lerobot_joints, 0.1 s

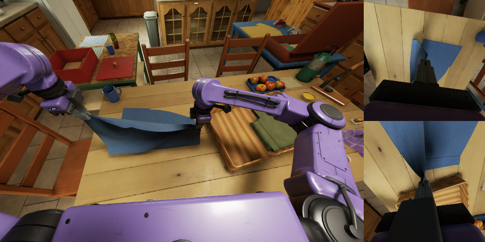R joints 86 42 99 119 -51 -119 24, 416 -101 183, 3 0 -100, 100 4 3, 3. L joints 154 76 46 120 -31 -120 -7, 411 333 296, 6 0 -100, 100 4 6, 3. Torso joints 708. Base. Camera 122 -4 652, 57 -4 -82, -6 -100 0
{"right_j1.pos": 86.1, "right_j2.pos": 41.9, "right_j3.pos": 98.7, "right_j4.pos": 118.9, "right_j5.pos": -51.2, "right_j6.pos": -118.6, "right_j7.pos": 24.5, "right_grip.pos": 4, "left_j1.pos": 153.9, "left_j2.pos": 75.9, "left_j3.pos": 46.1, "left_j4.pos": 119.6, "left_j5.pos": -30.7, "left_j6.pos": -120.1, "left_j7.pos": -7.4, "left_grip.pos": 3, "t1.pos": 708.0, "forward.pos": 0.0, "left.pos": 0.0, "turn_left.pos": 0.0}

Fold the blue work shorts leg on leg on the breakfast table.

{"right_j1.pos": 85.1, "right_j2.pos": 40.1, "right_j3.pos": 99.1, "right_j4.pos": 113.7, "right_j5.pos": -52.0, "right_j6.pos": -118.9, "right_j7.pos": 21.2, "right_grip.pos": 2, "left_j1.pos": 147.0, "left_j2.pos": 69.7, "left_j3.pos": 48.1, "left_j4.pos": 112.2, "left_j5.pos": -34.4, "left_j6.pos": -113.2, "left_j7.pos": -14.3, "left_grip.pos": 0, "t1.pos": 707.7, "forward.pos": 0.0, "left.pos": 0.0, "turn_left.pos": 0.0}
